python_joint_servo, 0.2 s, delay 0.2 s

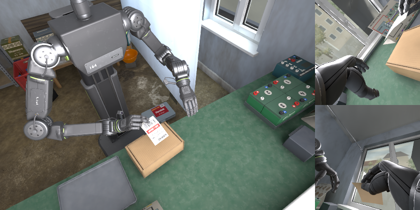R joints 18 40 -67 107 -118 -43 167, 435 -8 968, 60 78 -17, 35 -6 94, 0, tips 13 32 104, 20 39 103, 5 43 106, -8 36 47, -18 35 42. L joints 2 31 -10 124 31 -60 -2, 491 185 930, 32 -7 -94, -83 46 -32, 58, tips 13 -4 104, 17 -75 106, 3 -75 105, -10 -75 102, -23 -77 91. Torso joints 767. Base. Camera 864 -231 1616, -55 37 -75, 63 78 -8
right.servo_j([0.314, 0.697, -1.172, 1.870, -2.062, -0.748, 2.922])
right.gripper.move(0.000)
right.move_thumb(0.013, 0.032, 0.104)
right.move_index(0.020, 0.039, 0.103)
right.move_middle(0.005, 0.043, 0.106)
right.move_ring(-0.008, 0.036, 0.047)
right.move_little(-0.018, 0.035, 0.042)
left.servo_j([0.036, 0.543, -0.181, 2.169, 0.540, -1.048, -0.038])
left.gripper.move(0.058)
left.move_thumb(0.013, -0.004, 0.104)
left.move_index(0.017, -0.075, 0.106)
left.move_middle(0.003, -0.075, 0.105)
left.move_ring(-0.010, -0.075, 0.102)
left.move_little(-0.023, -0.077, 0.091)
torso.move(0.767)
base.move(0.000, 0.000, 0.000)

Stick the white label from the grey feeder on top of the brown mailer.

right.servo_j([0.345, 0.638, -1.249, 1.646, -2.088, -0.843, 3.018])
right.move_thumb(0.016, 0.048, 0.098)
right.move_index(0.016, 0.029, 0.097)
right.move_middle(0.005, 0.037, 0.103)
right.move_little(-0.018, 0.035, 0.043)
left.servo_j([0.374, 0.594, -0.435, 2.036, 0.756, -1.290, -0.106])
left.move_thumb(0.013, -0.005, 0.104)
left.move_little(-0.023, -0.077, 0.092)
